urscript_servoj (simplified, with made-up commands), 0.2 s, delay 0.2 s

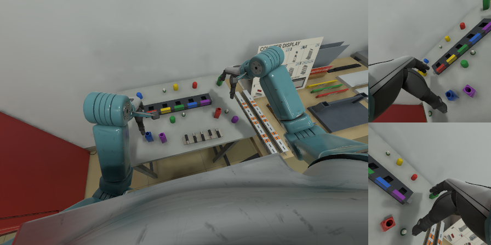R joints 24 37 -7 116 31 -89 20, 496 -320 149, 0 0 -100, 100 0 0, 96, tips 15 -12 123, 21 106 124, 4 106 125. L joints 20 -7 -29 130 -18 -114 18, 405 82 165, -4 0 -100, -100 0 4, 96, tips 15 12 123, 21 -106 124, 4 -106 125. Torso joints 334. Base. Camera 123 -16 572, 48 -12 -87, -25 -97 0
right: servoj([0.4228, 0.6416, -0.1275, 2.0168, 0.5484, -1.5453, 0.3574])
right: rq_move(0)
right: set_thumb([0.015, -0.012, 0.123])
right: set_index([0.021, 0.106, 0.124])
right: set_middle([0.004, 0.106, 0.125])
left: servoj([0.3439, -0.1307, -0.5070, 2.2717, -0.3145, -1.9844, 0.3127])
left: rq_move(0)
left: set_thumb([0.015, 0.012, 0.123])
left: set_index([0.021, -0.106, 0.124])
left: set_middle([0.004, -0.106, 0.125])
set_torso([0.334])
set_base([0.000, 0.000, 0.0000])

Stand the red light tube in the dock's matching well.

right: servoj([0.4393, 0.6646, -0.1232, 2.0526, 0.5698, -1.5691, 0.3800])
left: servoj([0.3616, -0.1345, -0.5142, 2.2919, -0.3210, -2.0104, 0.3107])
set_torso([0.313])
set_base([0.000, 0.000, -0.0001])
